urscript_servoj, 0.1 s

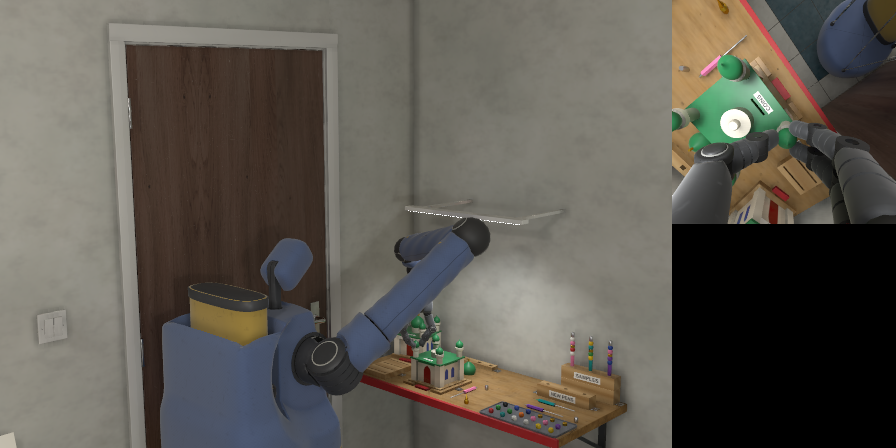R joints 132 21 -117 108 -68 33 37, 699 -33 156, 0 0 -100, -73 68 0, 12, tips 0 -17 176, 15 16 177, -15 18 177. Torso joints 462. Base. Camera -1581 -1869 1049, 71 69 -16, 70 -72 -1
servoj([2.2963, 0.3693, -2.0386, 1.8782, -1.1939, 0.5837, 0.6415])
rq_move(236)
set_thumb([0.000, -0.017, 0.176])
set_index([0.015, 0.016, 0.177])
set_middle([-0.015, 0.018, 0.177])
set_torso([0.462])
set_base([0.000, 0.000, 0.0000])

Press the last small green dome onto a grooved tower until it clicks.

servoj([2.2794, 0.3704, -2.0417, 1.8833, -1.1869, 0.5652, 0.6466])
rq_move(255)
set_thumb([0.000, 0.014, 0.159])
set_index([0.015, -0.009, 0.166])
set_middle([-0.015, -0.009, 0.164])
set_base([0.000, 0.000, 0.0001])
